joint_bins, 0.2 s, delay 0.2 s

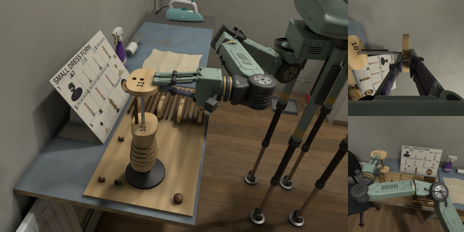R joints -22 118 -92 80 -152 103 -3, 706 506 382, 100 -1 0, 0 0 100, 14. Torso joints 602. Base. Camera 643 1059 756, 3 -76 -65, -100 -8 4

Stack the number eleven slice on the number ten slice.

129 124 125 133 126 130 134 0 128 128 128 128
